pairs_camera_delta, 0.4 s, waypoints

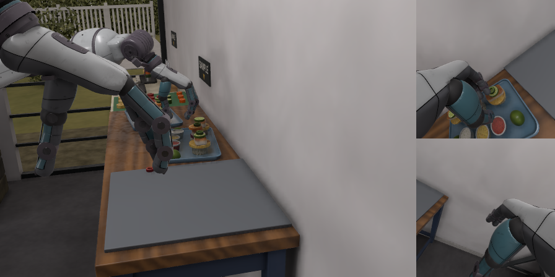R -133 26 502, 5 94 33, 99 -7 7, 119, tips 21 -14 152, 30 130 154, 6 130 155. L -98 -83 1315, 3 94 33, -100 6 -7, 37, tips 21 -29 153, 33 -86 155, 9 -86 155. Camera 496, -3 -94 -33

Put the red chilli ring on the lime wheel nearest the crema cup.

R: position x=+0 y=+0 z=+0 thumb thumb_x=+0 thumb_y=+0 thumb_z=+0 index index_x=+0 index_y=+0 index_z=+0 middle middle_x=+0 middle_y=+0 middle_z=+0 | L: position x=-71 y=+58 z=-102 grip=+1 thumb thumb_x=+0 thumb_y=+0 thumb_z=+0 index index_x=+0 index_y=+0 index_z=+0 middle middle_x=+0 middle_y=+0 middle_z=+0
